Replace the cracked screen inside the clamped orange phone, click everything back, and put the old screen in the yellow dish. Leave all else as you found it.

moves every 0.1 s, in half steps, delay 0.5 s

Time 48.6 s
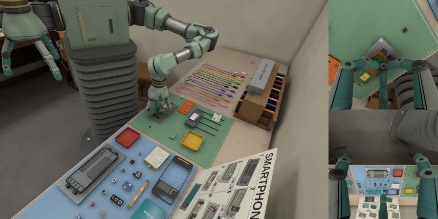C540 R411563373500600500589500545142t500418647i571541647m429541647e345529368 L499636411500600500425500434020t500518633i516491633m485491633e550562457

Lt500495500i495503500m505503500
Lt500500499i499500499m501501499
Lt500494495i492505493m508505493
Lt500486489i482510483m518511483
Lt500481485i477513476m523514476
Lt500484488i480511482m520512481
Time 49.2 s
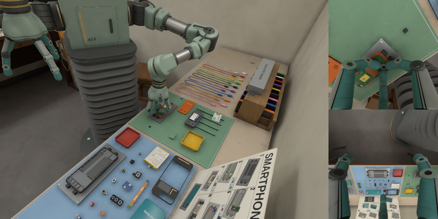C540 R410563373500600500589500545142t500418647i571541647m429541647e345529368 L499636411500600500425500434012t500514633i513493633m488493633e550562457

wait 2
L500490503
L500484503
L500482503t500483487i479512480m521513479
L500486503t500484487i480512480
L499490501t500485488i481511482m520512481
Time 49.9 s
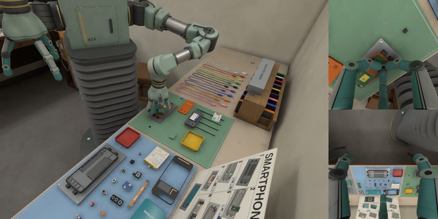C540 R410563373500600500589500545142t500418647i571541647m429541647e345529368 L499636411500600500425500434010t500513632i511494632m489493633e550562457

L499492501
L499492501
hold
L500494503
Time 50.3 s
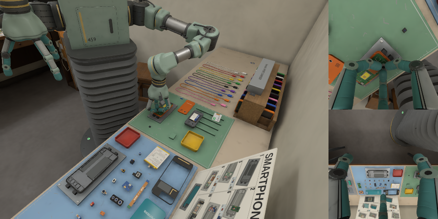C540 R411563373500600500589500545142t500418647i571541647m429541647e345529368 L499634411500600500425500434010t500513633i511494632m489493633e550561457

L500496503
hold
hold
L485498487t500487490i483510485m518511484
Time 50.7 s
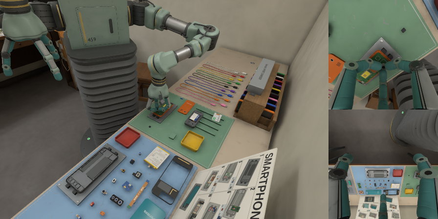C540 R411563373500600500589500545142t500418647i571541647m429541647e345529368 L499633411500600500425500434010t500513633i511494632m489493633e551561457

L468500473t500490493i487508489m514508488
L440502449t500492495i490506492m511507491
L425506436t500494495i492505493m509506492
L425520436t500495497i493504495m507505494
L439534451t500496497i494503496m506504495
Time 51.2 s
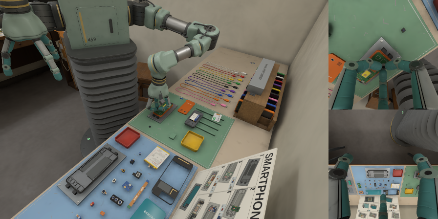C540 R410563373500600500589500545142t500418647i571541647m429541647e345529368 L499633411500600500425500434010t500513633i511494632m489493633e551560457

L465540472i495503496
L485536490t500497498i496502497m505503496
L499522499
L501510504t500498498i497502498m503502497
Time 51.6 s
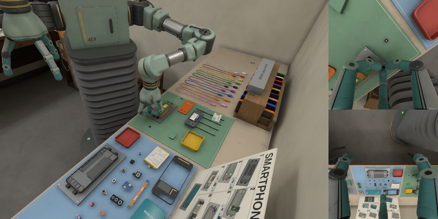C540 R411563373500600500589500545142t500418647i571541647m429541647e345529368 L489634402500600500425500434010t500514633i511494632m489493633e544562448

Lt500499499i499501499m501501499
L500498503t500501500i501500500m499500500
Lt500502500i502499500m498499500
Lt500504500i503498500m497498500
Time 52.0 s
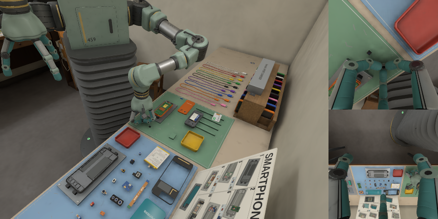C540 R410563373500600500589500545142t500418647i571541647m429541647e345529368 L482640397500600500425500434010t500514633i511494632m489493633e537566440

Lt500503500i504497500m497498500
hold
hold
hold
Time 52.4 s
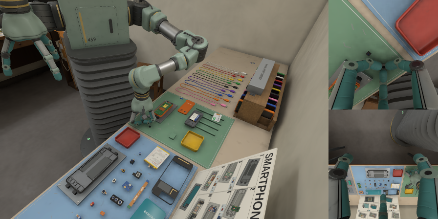C540 R410563373500600500589500545142t500418647i571541647m429541647e345529368 L483641397500600500425500434011t500514633i511494632m489494632e537568440

hold
L501490501
L501482501
L500468503
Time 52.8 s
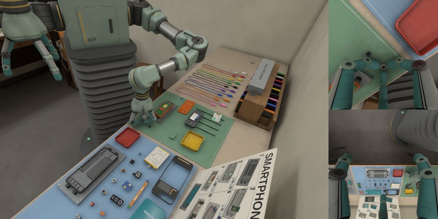C540 R410563373500600500589500545142t500418647i571541647m429541647e345529368 L482641397500600500425500434019t500518633i515491632m485492632e536568440

L500456503
L500434503
L501422501
L500438503
L500466503
hold
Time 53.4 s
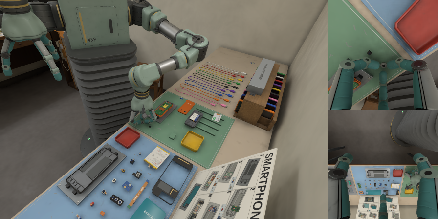C540 R410563373500600500589500545142t500418647i571541647m429541647e345529368 L483639397500600500425500434019t500518633i515491632m485491632e537566440

hold
hold
L500498503t500502502i502499502m497499502
Lt500516511i514492511m486492511
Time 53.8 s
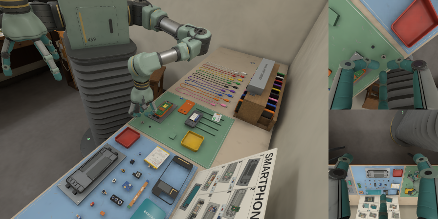C540 R410563373500600500589500545142t500418647i571541647m429541647e345529368 L483628397500600499425500434019t500518633i515491632m485491632e538558439

Lt500536516i534480517m465480517
Lt500551512i547473512m452472512
Lt500543503i541476502m459476502
Lt500529497
Lt500513497
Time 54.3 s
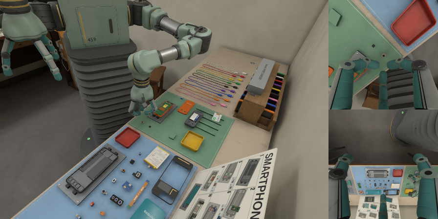C540 R410563373500600500589500545142t500418647i571541647m429541647e345529368 L483627397500600500425500434020t500518633i516491633m485491633e538558439

hold
hold
L504498507500498500500t500488500i493504500m507504500
L511498512500496500500t500486500i490506500m510506500
